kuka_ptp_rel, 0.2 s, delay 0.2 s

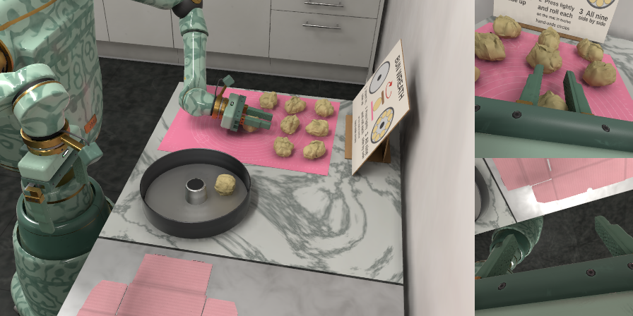R joints 16 114 -4 122 144 -99 58, 342 -418 307, 0 0 -100, 0 -100 0, 110. L joints 64 44 -113 99 -9 -88 -29, 547 252 36, 97 9 -21, 9 -100 0, 30. Torso joints 333. Base. Camera 794 -999 964, -20 74 -64, 97 26 0

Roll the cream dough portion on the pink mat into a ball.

R: PTP_REL {A1 -0.22, A2 0.00, A3 0.16, A4 -0.07, A5 -0.02, A6 0.03, A7 -0.01}
L: PTP_REL {A1 -4.63, A2 2.04, A3 1.31, A4 7.02, A5 -0.69, A6 -7.11, A7 -0.20}
L: GRIP(29.7)
